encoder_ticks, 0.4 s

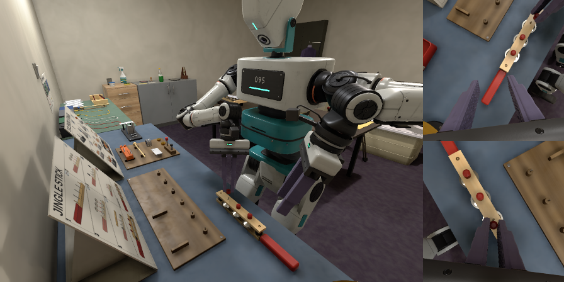R joints 57 7 -75 113 -131 96 41, 355 91 856, 21 26 -94, 79 -62 0, 14. L joints 45 94 -42 131 -81 71 -14, 359 307 952, 22 -28 -93, -78 -62 0, 50. Torso joints 346. Base. Camera 716 539 1283, -50 -76 -40, -83 56 -1
2699,2132,1190,3328,552,3135,2512,14,2565,3116,1573,3542,1132,2850,1894,50,346,0,0,2048

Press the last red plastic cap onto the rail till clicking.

2690,2125,1175,3296,535,3107,2499,0,2565,3116,1573,3542,1132,2850,1894,50,346,0,0,2048
